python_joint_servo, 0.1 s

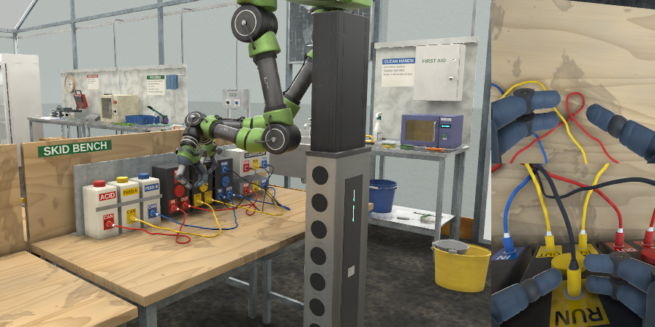R joints -33 23 70 -31 -108 -68, 528 19 172, -1 11 -99, -8 99 11, 20, tips 0 -19 128, 12 18 130, -12 18 130. L joints 10 -21 123 -43 -103 -115, 262 334 203, -26 0 -97, 0 100 0, 24, tips 0 21 130, 12 -20 130, -12 -20 130. Torso joints 830. Base. Camera -920 1420 546, 65 -74 -16, -75 -66 0
right.servo_j([-0.572, 0.404, 1.220, -0.538, -1.880, -1.178])
right.gripper.move(0.020)
right.move_thumb(0.000, -0.019, 0.128)
right.move_index(0.012, 0.018, 0.130)
right.move_middle(-0.012, 0.018, 0.130)
left.servo_j([0.174, -0.375, 2.146, -0.753, -1.798, -2.007])
left.gripper.move(0.024)
left.move_thumb(0.000, 0.021, 0.130)
left.move_index(0.012, -0.020, 0.130)
left.move_middle(-0.012, -0.020, 0.130)
torso.move(0.830)
base.move(0.000, 0.000, 0.000)

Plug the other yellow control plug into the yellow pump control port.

right.servo_j([-0.572, 0.404, 1.219, -0.537, -1.880, -1.177])
right.gripper.move(0.052)
right.move_thumb(0.000, -0.035, 0.131)
right.move_index(0.012, 0.035, 0.132)
right.move_middle(-0.012, 0.033, 0.132)
left.servo_j([0.174, -0.374, 2.145, -0.753, -1.799, -2.007])
left.move_thumb(0.000, 0.021, 0.129)
left.move_middle(-0.012, -0.021, 0.131)
